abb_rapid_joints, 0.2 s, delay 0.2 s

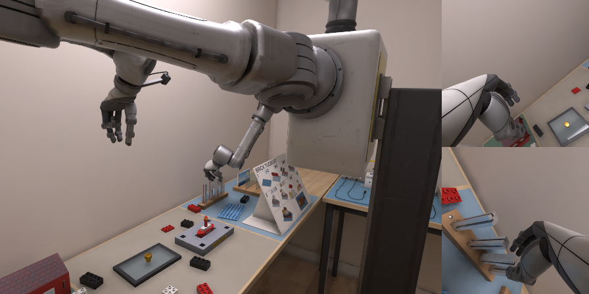R joints 69 52 -122 87 19 -60 92, 677 -423 922, 0 -60 -80, 100 -1 0, 32, tips 15 27 134, 26 75 135, 6 75 136, -11 43 72. L joints 75 81 -64 123 -110 68 -121, 543 240 1249, 0 0 -100, -100 10 0, 47, tips 13 -19 134, 26 -82 136, 7 -83 136, -11 -43 71. Torso joints 918. Base. Camera -82 701 1387, 54 -82 -21, -83 -55 2
T_ROB_R: MoveAbsJ [69.2,51.8,-122.4,87.5,18.9,-59.7,91.7], vmax, fine, tool0;
T_ROB_R: g_MoveTo 31.6;
T_ROB_R: Set_thumb [14.7,27.0,134.1];
T_ROB_R: Set_index [25.6,74.6,135.2];
T_ROB_R: Set_middle [6.3,74.9,135.8];
T_ROB_R: Set_ring [-11.0,43.4,71.6];
T_ROB_L: MoveAbsJ [75.3,81.1,-63.9,122.8,-110.4,68.4,-120.8], vmax, fine, tool0;
T_ROB_L: g_MoveTo 47.3;
T_ROB_L: Set_thumb [13.4,-19.4,134.4];
T_ROB_L: Set_index [25.7,-82.4,135.6];
T_ROB_L: Set_middle [6.9,-83.2,135.5];
T_ROB_L: Set_ring [-10.9,-43.2,70.9];
Set_torso [917.6];
Set_base [0.0,0.0,0.0];

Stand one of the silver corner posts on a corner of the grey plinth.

T_ROB_R: MoveAbsJ [67.8,50.8,-122.1,85.7,18.2,-59.2,92.1], vmax, fine, tool0;
T_ROB_R: Set_thumb [14.8,26.9,134.1];
T_ROB_R: Set_middle [6.3,74.8,135.8];
T_ROB_R: Set_ring [-11.0,43.4,71.7];
T_ROB_L: g_MoveTo 47.2;
T_ROB_L: Set_thumb [13.3,-19.5,134.4];
T_ROB_L: Set_index [25.7,-82.4,135.7];
T_ROB_L: Set_middle [6.9,-83.8,135.6];
T_ROB_L: Set_ring [-10.8,-43.2,71.0];
Set_base [0.0,-0.1,0.0];
